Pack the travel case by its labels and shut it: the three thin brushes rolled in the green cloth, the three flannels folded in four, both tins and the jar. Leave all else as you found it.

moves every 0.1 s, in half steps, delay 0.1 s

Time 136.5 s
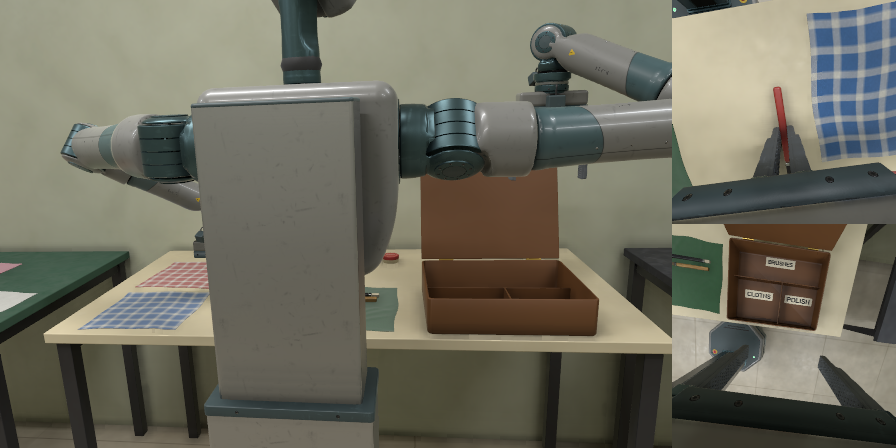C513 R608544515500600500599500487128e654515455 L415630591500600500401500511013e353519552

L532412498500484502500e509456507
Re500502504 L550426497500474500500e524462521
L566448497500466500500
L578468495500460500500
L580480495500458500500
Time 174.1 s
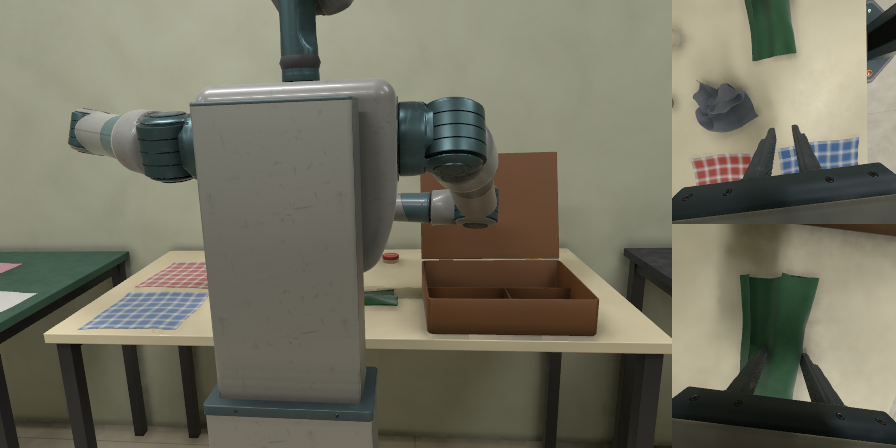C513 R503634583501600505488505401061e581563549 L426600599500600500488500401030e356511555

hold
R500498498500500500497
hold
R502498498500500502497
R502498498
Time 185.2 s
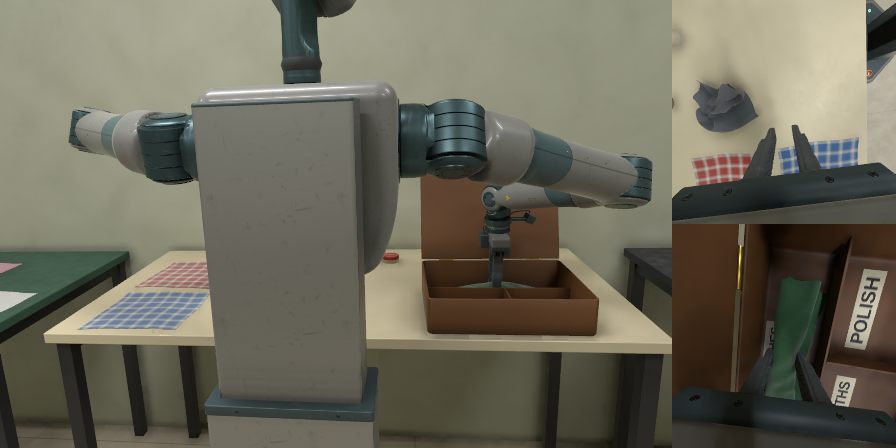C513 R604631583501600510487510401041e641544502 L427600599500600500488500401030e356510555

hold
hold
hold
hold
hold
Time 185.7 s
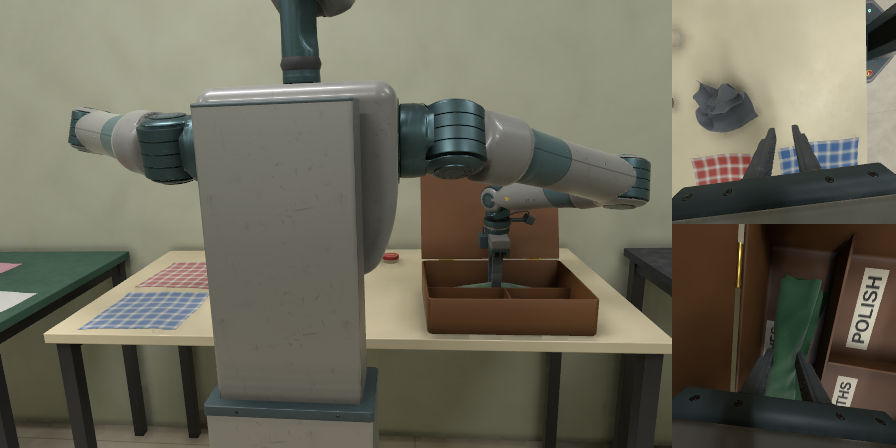C513 R604631583501600509487510401041e640545503 L426600599500600500488500401030e357510555

hold
hold
hold
hold
R500498498
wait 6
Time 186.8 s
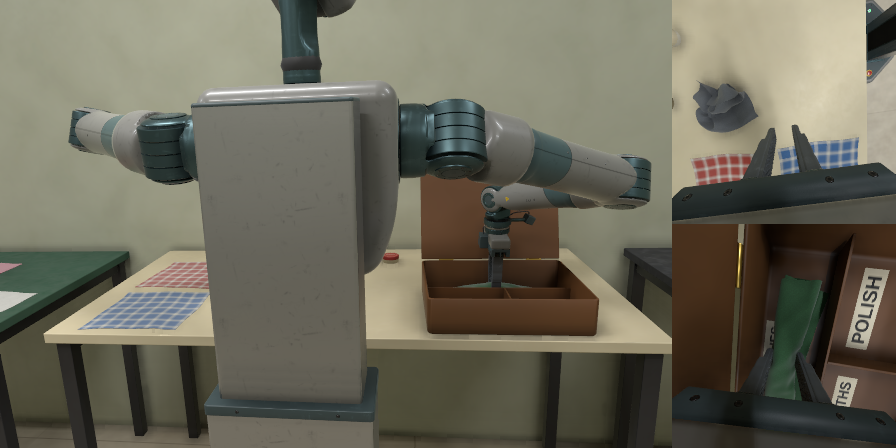C513 R604631583501600510487510401041e641544503 L427600599500600500488500401030e357510555

R500498498
hold
hold
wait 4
R500498498500500500511
hold
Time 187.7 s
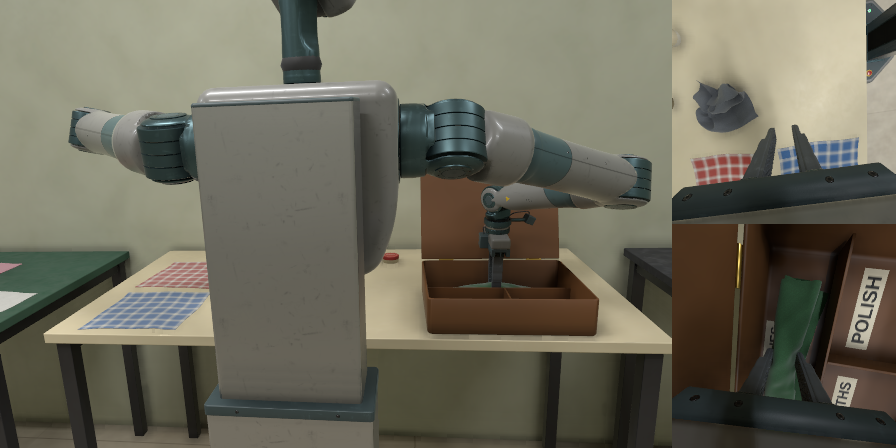C513 R604631583501600510487510401050e641544503 L427600599500600500488500401030e357510555

hold
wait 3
R500484498
R500470498
R498452496502500500500
R497440490
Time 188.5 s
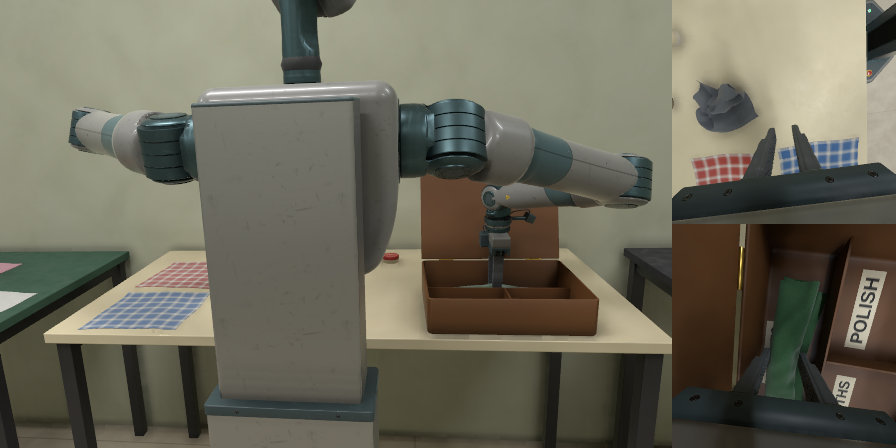C513 R604628583501599510487510401052e641543502 L427600599500600500488500401030e357510555

R494432487
R492428483
R488430481
R488436479
R488442481
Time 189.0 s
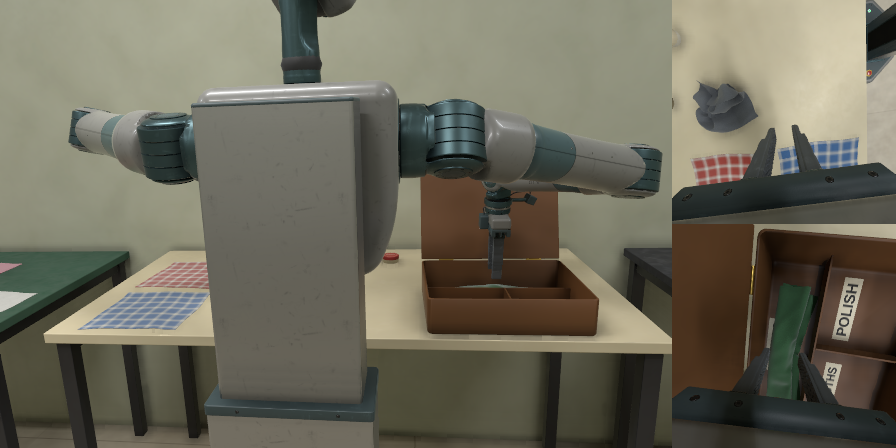C513 R603616581502599511487511401052e643538500 L427600599500600500488500401030e357510555

R490448481
R490454485
R491460487
R493466489
R493472489
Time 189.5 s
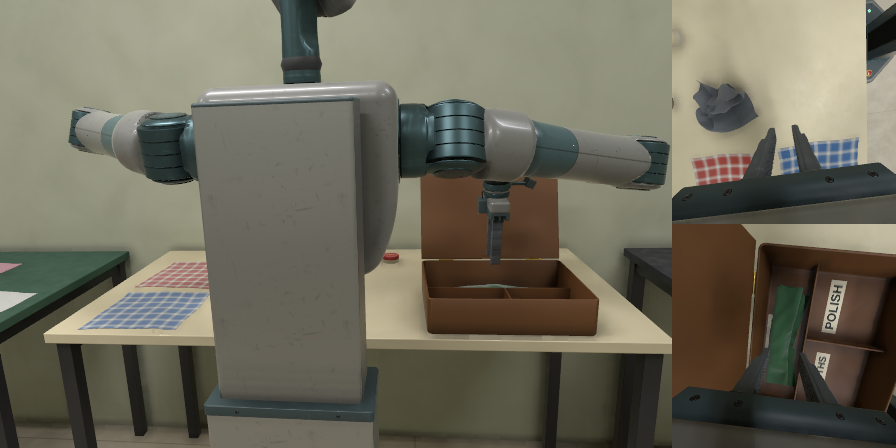C513 R601605578502599511487511401052e645534498 L427600599500600500488500401030e357510555

hold
R498490496
hold
hold
hold
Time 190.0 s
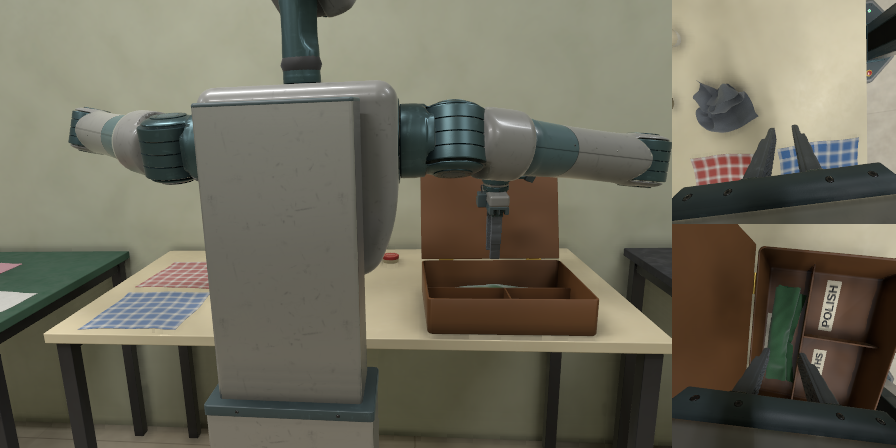C513 R600602577501599511487511401052e645533498 L427600599500600500488500401030e357510555

R473496489500500500503 L499500488
R445494480498500502497 L500500478500500498500
R416490471496500502497 L500502468
R400488465496500502497e481506542 L500502462500500498504
R387488462496500502500e472508555 L499502456
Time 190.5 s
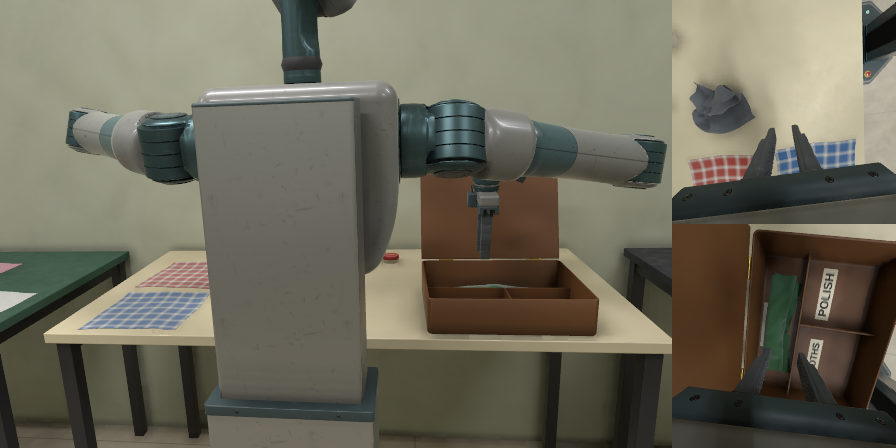C513 R588601573500600509487509401046e643534502 L427600595501600500488500401030e355511553

R385488458494500501497e469510562 L499502454
R381488459494500503500e461514569 L499502454
R379488459494498503500 L499502454
R377492461 L501502454
R377494463494500503497 L501502454498500498500
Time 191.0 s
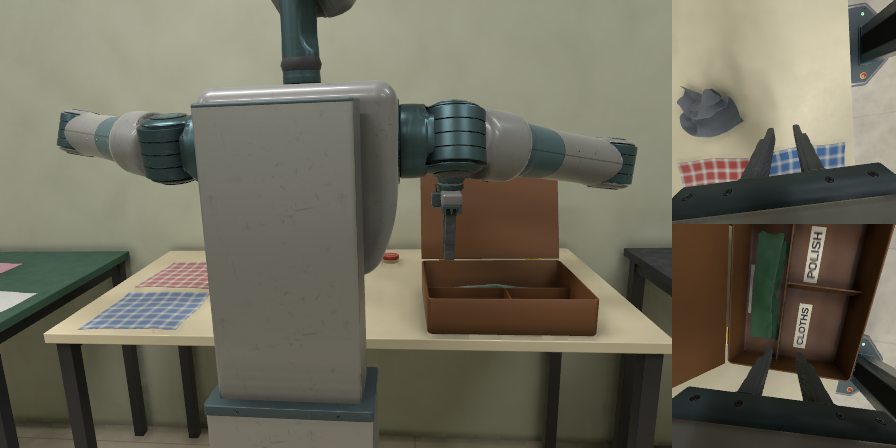C513 R566599565500600506487506401043e638536512 L427601587501600500488501401034e352511551

R376498467 L501502456498500498503
R376500471496500502497 L501502458
R375502476 L501502458
R375506480496500500500 L501502458
R375508482e399524586 L501502458500500500503
